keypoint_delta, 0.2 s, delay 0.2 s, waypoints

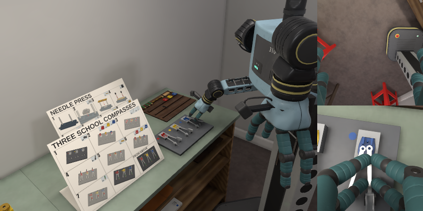R 152 760 1165, -42 87 27, 54 0 84, 0, tips 18 -6 130, 19 8 131, -19 8 131, -19 -10 131. L 209 346 386, 0 100 0, -17 0 99, 112, tips 19 66 131, 19 -66 131, -19 -66 131, -19 66 131. Base. Camera 814, -2 51 86, 100 5 0

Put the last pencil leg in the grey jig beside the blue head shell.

R500510500t500503499i500496498m500494498r500505498 L500500500500500501500500501 B500500501
